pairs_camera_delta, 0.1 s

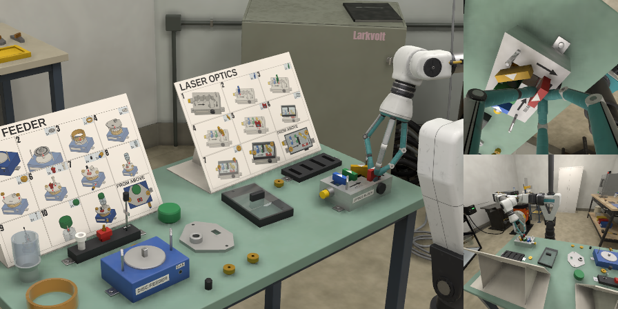R 371 42 1984, -29 94 16, 67 32 -67, 5, tips 0 -13 197, 3 6 198, -4 6 197. Base. Camera 946, 1 -91 -42

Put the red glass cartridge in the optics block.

position x=+0 y=+6 z=+3 rotation rx=+0.1 ry=+0.0 rz=+0.1 grip=+50 thumb thumb_x=+0 thumb_y=+35 thumb_z=-17 index index_x=-39 index_y=-26 index_z=-27 middle middle_x=+38 middle_y=-25 middle_z=-25 | base forward=+0 left=+0 turn_left=+0.0
